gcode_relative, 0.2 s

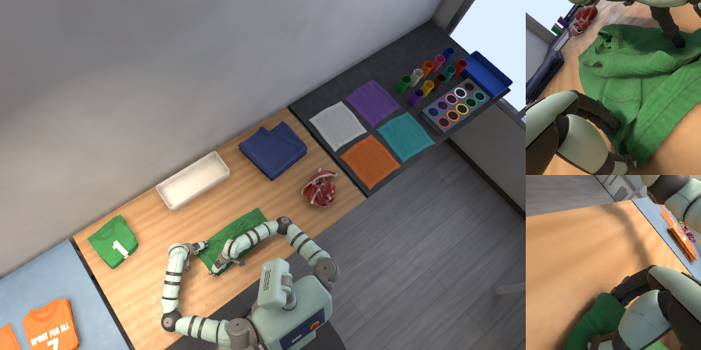R 444 167 794, 0 0 -100, -8 100 0, 38, tips 12 10 104, 18 60 105, 4 61 105. L 576 190 795, 1 -1 -100, -8 100 -1, 36, tips 13 -16 104, 18 -65 105, 3 -65 105. Base. Camera 141 229 2662, 30 -26 -92, -55 -83 5

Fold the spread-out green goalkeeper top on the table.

T1 G91 G1 X-0.1 Y-1.2 Z-0.4 A0.0 B0.0 C0.0 S19.5
T1 M100 (thumb) -0.1 1.1 -0.1
T1 M100 (index) 0.0 -3.1 0.0
T1 M100 (middle) 0.0 -2.9 0.0
T2 G91 G1 X0.1 Y-1.2 Z0.1 A0.0 B0.0 C0.0 S29.4
T2 M100 (thumb) 0.1 -1.3 0.0
T2 M100 (index) -0.1 2.0 0.0
T2 M100 (middle) 0.0 1.0 0.0
